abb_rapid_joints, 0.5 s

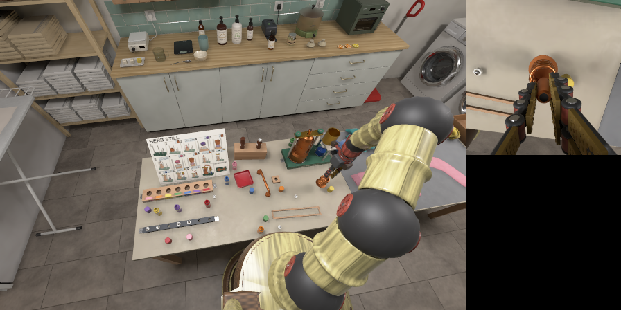R joints 36 29 39 82 0 30 126, 496 -336 971, -1 0 -100, 31 -95 -1, 16. Torso joints 417. Base. Camera 47 184 1895, 54 -2 -84, -3 -100 0
MoveAbsJ [35.8,28.9,39.0,82.4,-0.2,30.0,126.3], vmax, fine, tool0;
g_MoveTo 15.8;
Set_torso [416.9];
Set_base [0.0,0.0,0.0];

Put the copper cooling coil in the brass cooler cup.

MoveAbsJ [33.6,28.9,31.0,75.8,-0.1,44.7,128.8], vmax, fine, tool0;
g_MoveTo 0.0;
Set_base [0.0,-0.1,0.0];
